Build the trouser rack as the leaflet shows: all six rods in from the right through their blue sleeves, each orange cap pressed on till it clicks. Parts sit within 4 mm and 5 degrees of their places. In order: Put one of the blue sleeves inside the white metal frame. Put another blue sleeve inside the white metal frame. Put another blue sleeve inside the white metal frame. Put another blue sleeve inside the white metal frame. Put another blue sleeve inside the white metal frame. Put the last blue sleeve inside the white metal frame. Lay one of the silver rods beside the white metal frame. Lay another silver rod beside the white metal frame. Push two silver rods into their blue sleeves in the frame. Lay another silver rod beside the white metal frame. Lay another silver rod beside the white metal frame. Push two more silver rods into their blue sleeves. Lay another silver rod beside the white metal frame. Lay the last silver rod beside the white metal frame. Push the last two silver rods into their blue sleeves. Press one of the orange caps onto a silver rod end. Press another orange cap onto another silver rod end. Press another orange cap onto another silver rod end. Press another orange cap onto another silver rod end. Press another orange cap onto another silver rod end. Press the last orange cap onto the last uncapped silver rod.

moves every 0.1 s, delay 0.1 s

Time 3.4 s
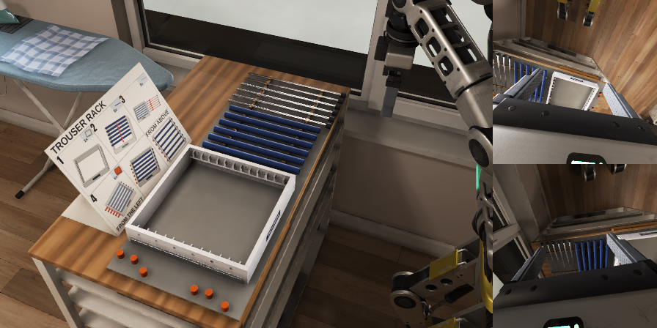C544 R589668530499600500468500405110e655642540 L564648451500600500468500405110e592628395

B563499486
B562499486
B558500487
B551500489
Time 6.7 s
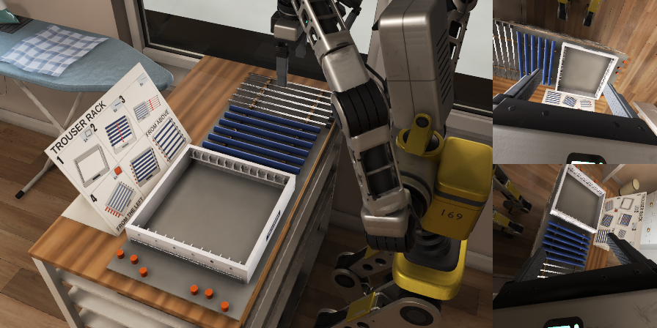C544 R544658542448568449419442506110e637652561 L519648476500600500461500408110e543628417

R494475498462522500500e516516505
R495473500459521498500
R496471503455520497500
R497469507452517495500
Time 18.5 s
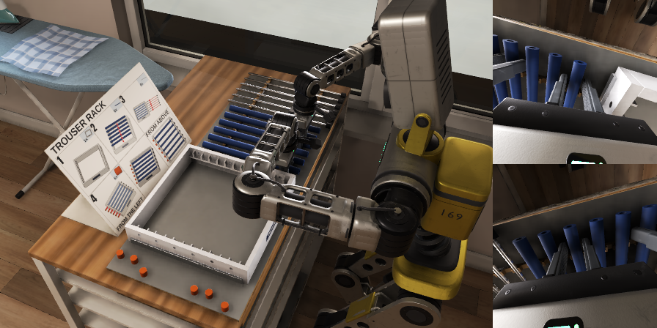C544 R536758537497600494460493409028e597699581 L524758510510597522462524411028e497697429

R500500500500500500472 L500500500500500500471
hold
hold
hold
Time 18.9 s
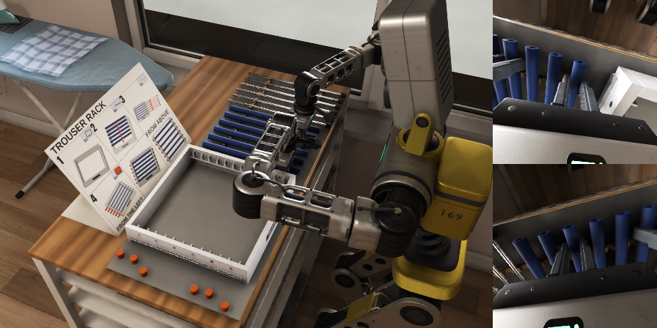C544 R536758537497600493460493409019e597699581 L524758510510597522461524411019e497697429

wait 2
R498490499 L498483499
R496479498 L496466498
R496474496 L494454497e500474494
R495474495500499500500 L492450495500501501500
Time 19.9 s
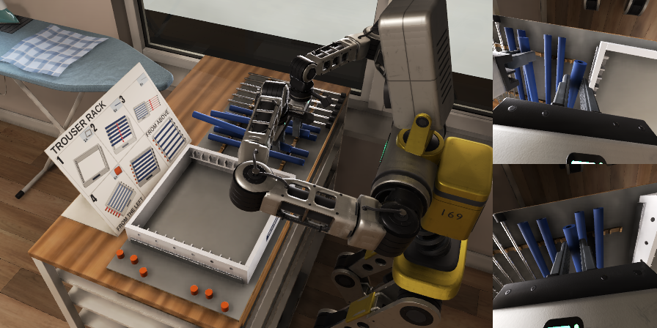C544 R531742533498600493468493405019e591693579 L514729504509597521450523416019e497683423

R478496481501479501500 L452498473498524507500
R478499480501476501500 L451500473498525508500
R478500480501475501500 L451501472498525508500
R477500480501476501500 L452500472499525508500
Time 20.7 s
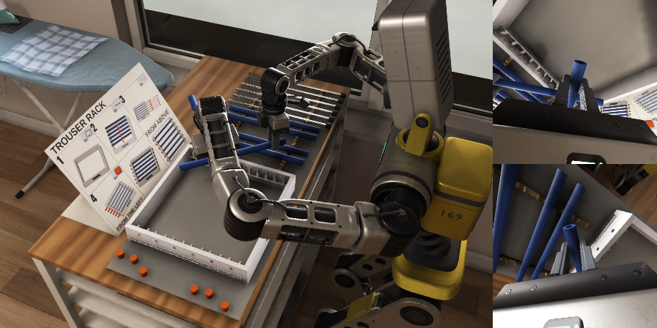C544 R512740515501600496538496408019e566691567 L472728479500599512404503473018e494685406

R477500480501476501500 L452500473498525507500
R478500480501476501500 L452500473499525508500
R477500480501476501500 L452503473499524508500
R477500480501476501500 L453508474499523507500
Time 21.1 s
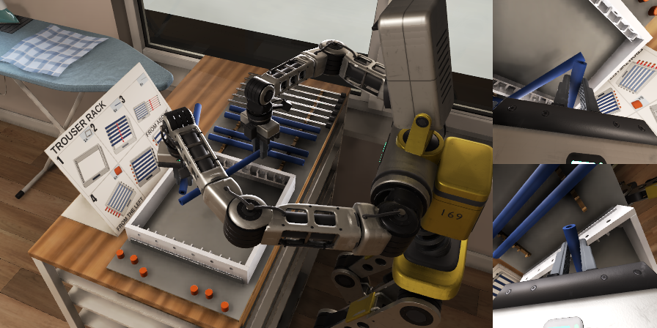C544 R502740506502600498569498428019e556691557 L451728467494599511401492510018e494686403

R478500480501477502500e483496476 L457519477499519506500
R479502481500478502500 L462529481499514505500e499511505
R481506483497484503500 L471532485499509504500e498511506
R485511486495491503500 L480527490500506503500
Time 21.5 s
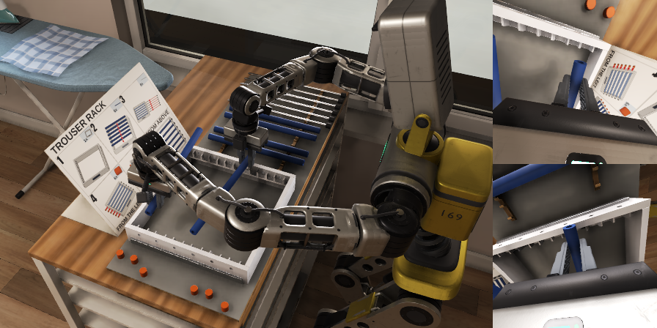C544 R493741497500600499589499455019e548691546 L433737457489599511407486535018e494690404

R492508492496496502500 L490517496
R497503497
hold
hold
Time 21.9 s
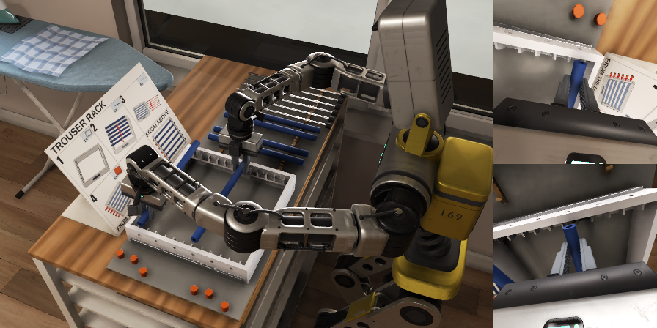C544 R489744494498600494592499460019e546693543 L429743455488599511409484539018e493694405

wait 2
R500504501 L500504501
R500508501 L500508501
R500510501 L500511500
R501510502 L500510499
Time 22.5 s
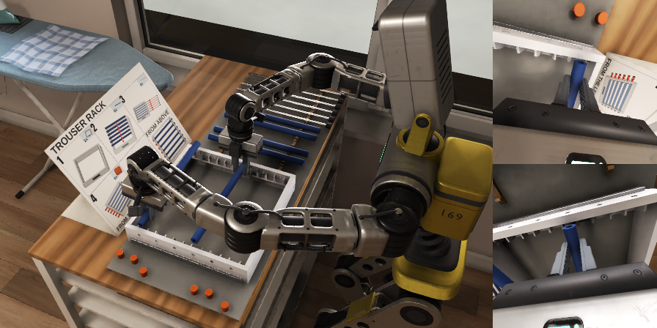C544 R489746495498600494592499460019e546695543 L429745455488599511409484539018e493695405

R501508502501500500500 L499508498500500500500
R501506502 L499506499499500500500
R500505500502500499500 L500505499498500501500
R500506501503501499500 L500505499497500501500
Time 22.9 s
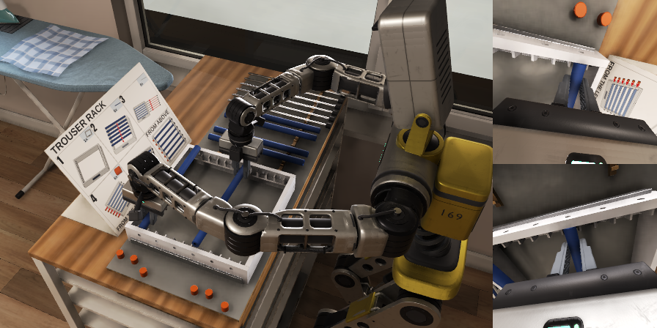C544 R490749495498600496592500460019e546696543 L429749455487599510409484539018e493696405

R500506500503500499500 L500505500497500501500
R500505500502500499500 L500505500497500501500
R500502500501500499500 L500504500
R500501500501500500514 L500501500500500500514
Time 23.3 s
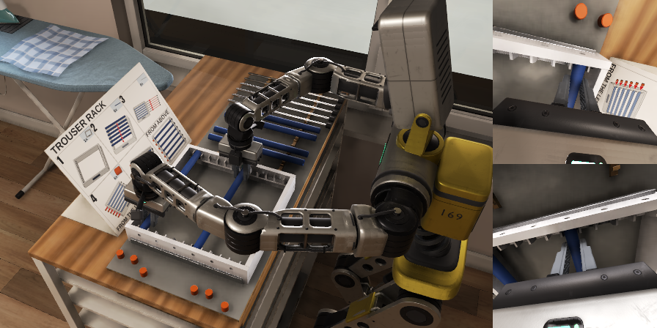C544 R490751495500600499592500460019e545697542 L429751455486599506409485540018e493697406

R500501500500500500508 L500500500500500500508
hold
L500500500
hold
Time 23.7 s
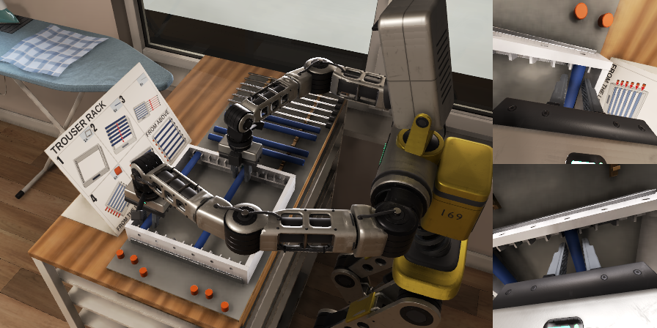C544 R490752495501600500592499460027e545697541 L429751455486599506409484540026e493697406

hold
R500486500 L502485499
R501474501500501500500 L507470499500499500500
R507471506500506500500 L519467506501494499500
R513477512500511500500 L531474515501488497500e501485492
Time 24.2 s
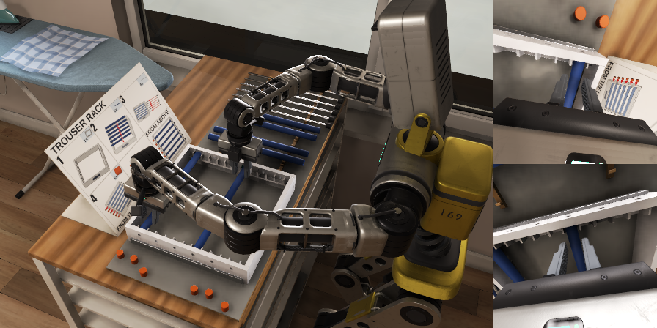C544 R490746496500600500591500459027e545694542 L430745455486599506409484539026e493694405

R517484519499516500500 L539486523501483495500e501489497
R521490521499519499500 L544496527502480494500
R523495523499520499500e521494527 L545501529502479494500
R524499524499521499500e523498528 L545501529503479494500
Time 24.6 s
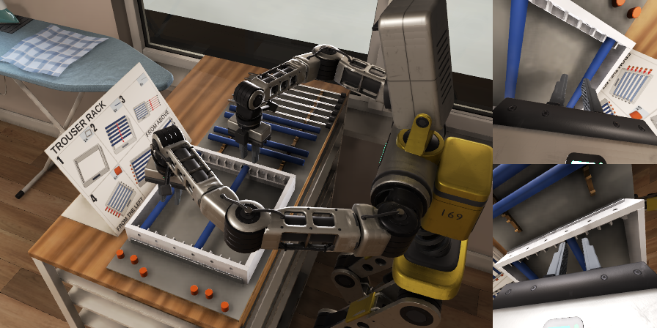C544 R497738503500600499580499440027e551691551 L446738464490599505402489516026e494690402

R525501525499522499500e524502527 L546500529503479494500
R525501524499521499500e525502525 L546501529502479493500
R525501524499521499500e526502523 L546502529502479493500
R524500525499522499500e528500522 L546500529503479494500
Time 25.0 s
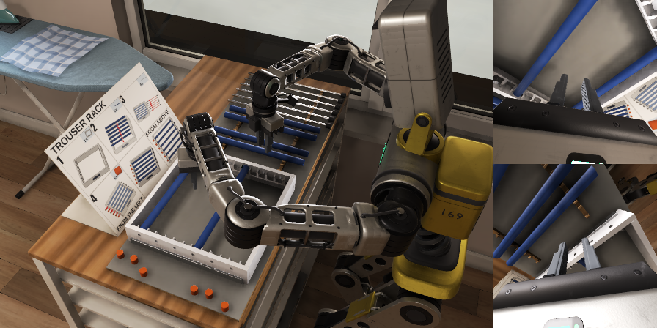C544 R509738515500600497553497415027e564691565 L469738478498600507402499480026e494690407

R524500524499522499500 L545500529503479494500
R524501524499521499500 L545500529502479494500
R524501525499521499500 L545501529502479494500
R525501525499521499500 L545501529502479494500e503499519
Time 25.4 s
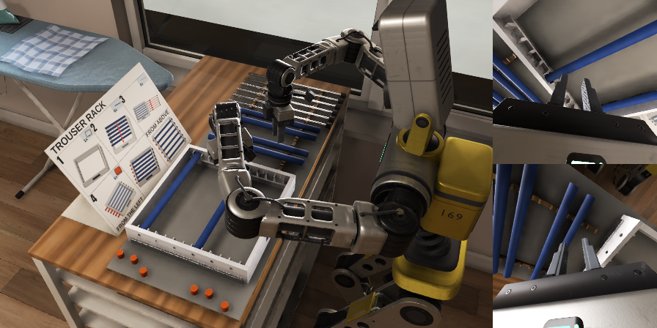C544 R518738524500600496526496404027e574691572 L486738489502599510411507454026e494690413

R524500524499522499500 L545500529502479494500e504498521
R524501524499522499500 L545500529502479494500e505499523
R524503524499521499500 L545500530503479494500e506499524
R524506524499520499500 L544502529503479494500e508499527
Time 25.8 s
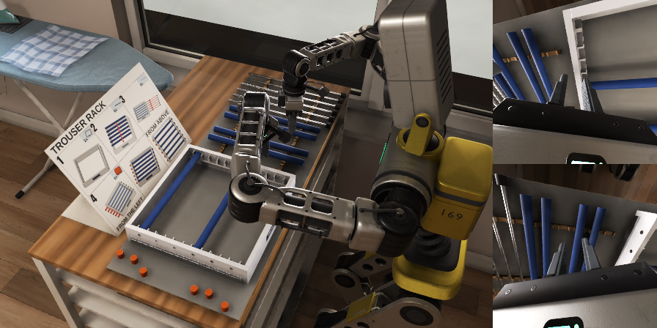C544 R529739535499600494493494400027e589692579 L506738502507599515431516429026e496690423

R522510522500519499500 L542508528502480495500e509502526
R519515519500517500500 L538516525502482495500e509507525
R512520513500511500500 L525523517502489496500
R506523506500505500500 L511527508501495498500
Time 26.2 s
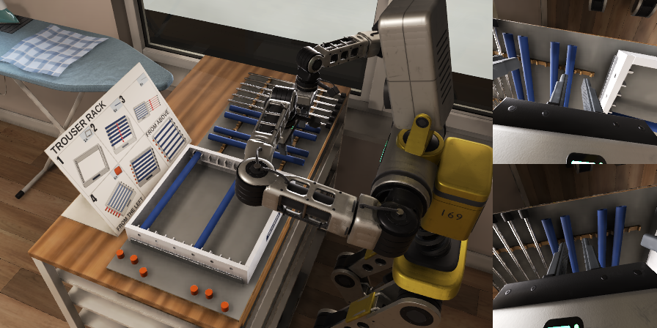C544 R539743545497600494465493407027e604694582 L524742515509597521456523413026e499691434

R502516502500502500500 L502518502
L500506500
hold
hold
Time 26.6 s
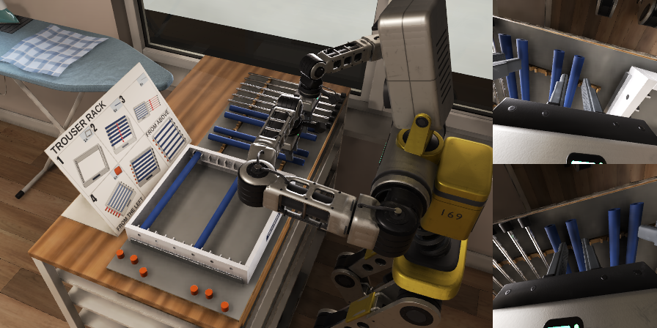C544 R540750547497600494460493409027e607697582 L527750517510597522461524411026e500695436

R499509499 L500509502
R499518498 L501517504
R499520498 L502520505
R499517499 L502517504
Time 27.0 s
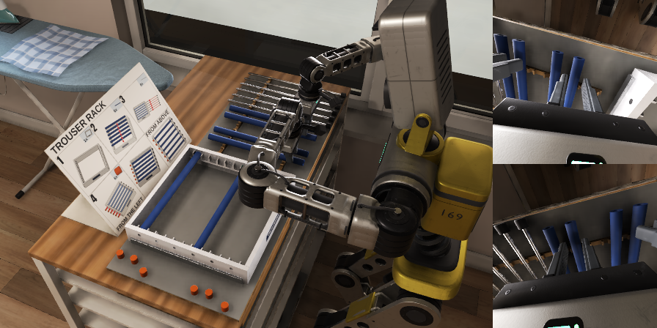C544 R540753546497600494460493409027e606698582 L527753518510597522461524411026e500697437

R500510500 L501510502
R500503500
hold
R500500500500500500473 L500500500500499500473
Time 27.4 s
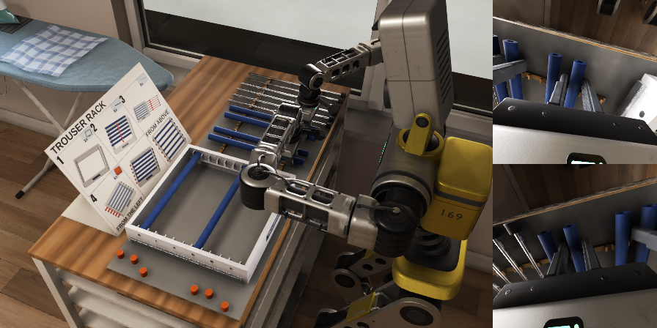C544 R540758546497600494460493409027e606699582 L528758519510597522461524411026e501700438

hold
hold
hold
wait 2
R499490498 L498483499
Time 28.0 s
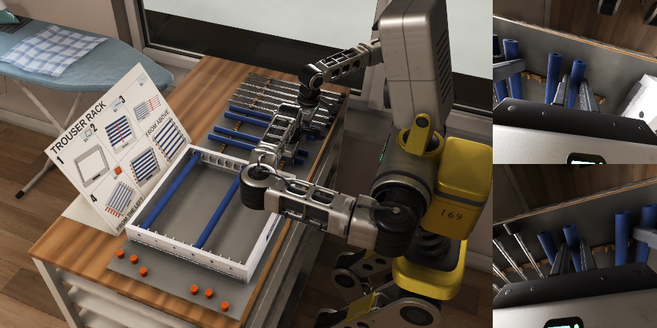C544 R540758546497600494460493409019e606699582 L528758519510597522461524411019e501700438

R497479496e498497501 L496465497e498479496
R496474495e494489500 L494453495e499485497
R496474494 L493449494500501501500e499475494
R494474491500497500500 L485452488500506501500e497469486
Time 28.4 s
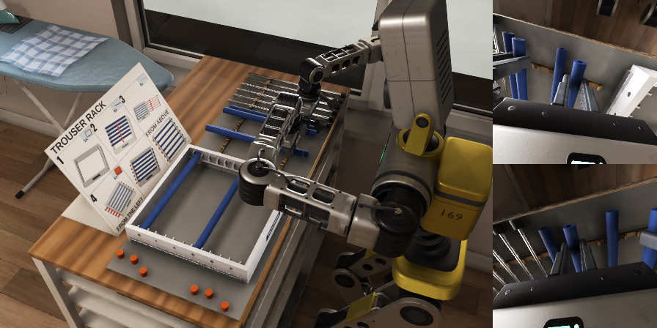C544 R539751545497600494460493409019e604697582 L526745518510597522461524411019e500695437

R491476487500492500500 L476459481500511502500
R486483481501486500500 L466476474499517503500
R484490477501481500500 L459490469499522504500
R482495474501478501500 L457498466499525504500
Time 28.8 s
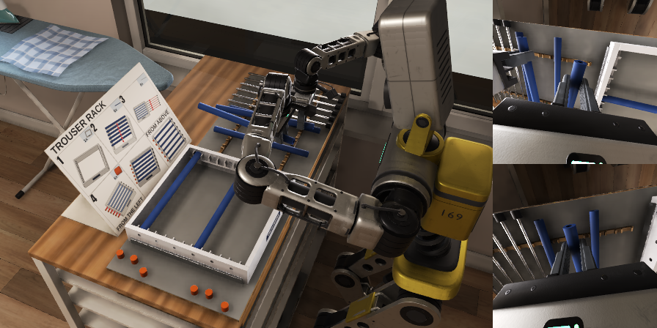C544 R535741539498600494471494404019e597693581 L517728510510597520447522418019e498685429

R481498473501476501500 L457500465499525505500
R481500473501476501500 L456500465500525505500e494503471
R481501473501476501500 L456500466500525505500e496501473
R481501472501476501500 L456500466499525505500e498500476
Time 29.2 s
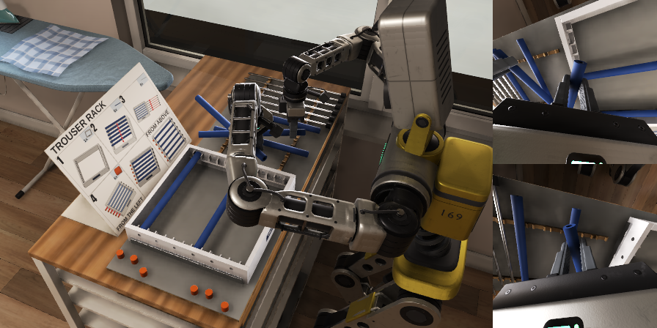C544 R527740527500600495507495400019e582692576 L498727494511598516419518444019e494688415

R481500472501476501500 L456500465499525505500
R481499473501476501500 L456500465499525505500
R481500473501476501500 L456500466499525505500
R481500473500476501500e474495479 L456500466500525505500
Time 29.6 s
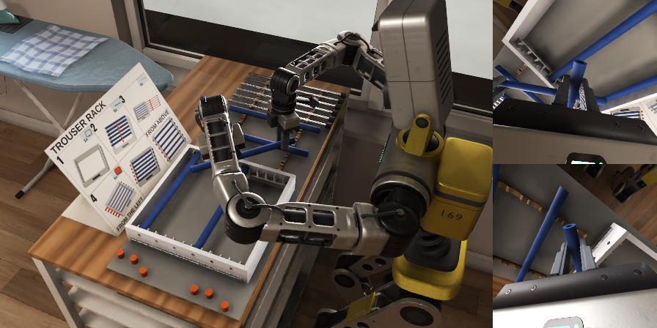C544 R519740515501600497543497410019e568692568 L478728479509599511403511478019e494689406

R481500473500476501500e475497478 L455501466500525505500
R481500472501475501500e476499477 L456503466499525505500
R481500473501476501500 L457507467499523505500
R481500474501477502500 L460519470500519504500
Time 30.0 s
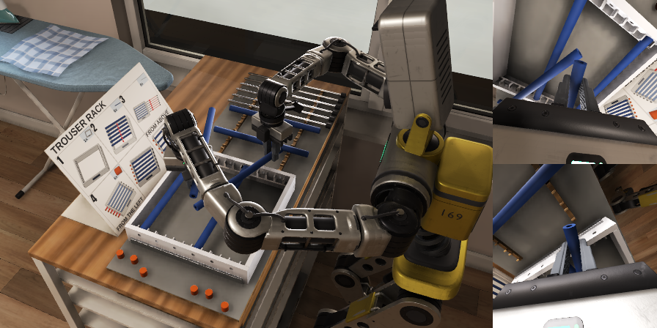C544 R509740501501600498576498435019e554691555 L457729462505600507402504520019e494689400

R482502474500478502500 L465529474500515503500
R485507477497485502500 L474533480500510503500
R488511482495492503500 L482529486500506502500
R493508490496496503500 L491516493
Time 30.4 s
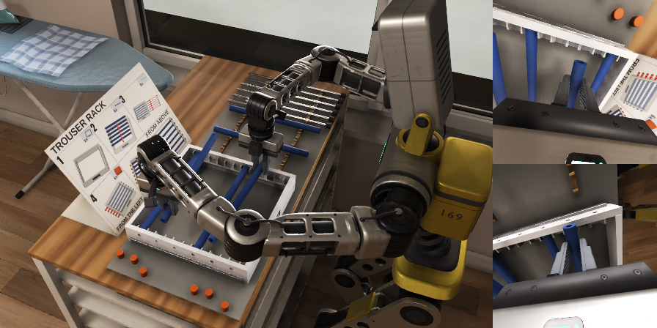C544 R502742491499600497591499458019e549693547 L443741451503600506408500539019e494695399

L497505499
hold
hold
hold
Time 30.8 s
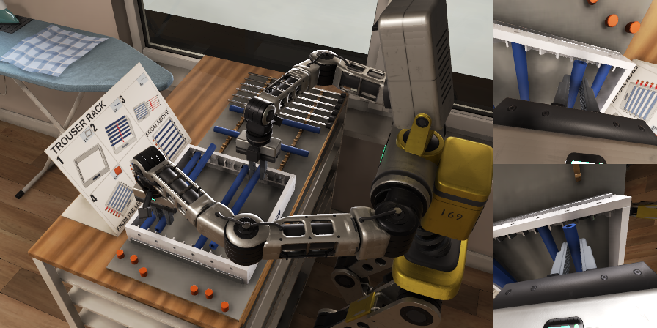C544 R501743489498600494592500460019e549694547 L441743450502600505408500540019e493696399

hold
hold
L501499501
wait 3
R500504500 L500504500
R500509501 L500509500
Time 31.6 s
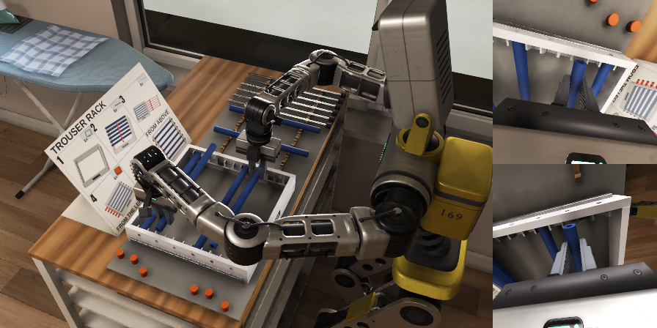C544 R501743489498600494592500460019e549694547 L442743450502600506408500540019e493696399

R501511502 L500511499
R501510502 L500510498e500501497
R501507501 L499507498
R501506501501500499500 L499505499499500501500
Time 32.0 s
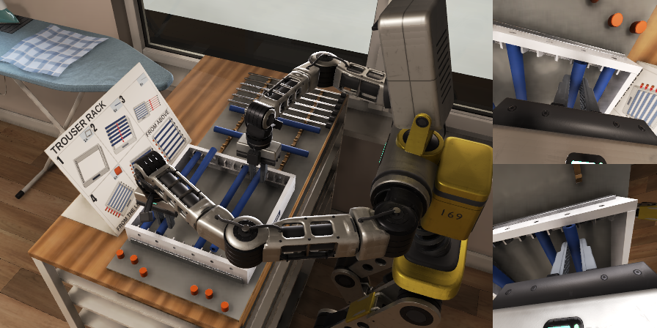C544 R501748490498600494592500460019e549696548 L442747450502600505408500540019e494697398

R500506501502500499500 L500506499497500501500
R500505500503500499500 L500506500497500501500
R500505500503500499500 L500506500498500501500
R500505500503500499500 L500505500498500501500
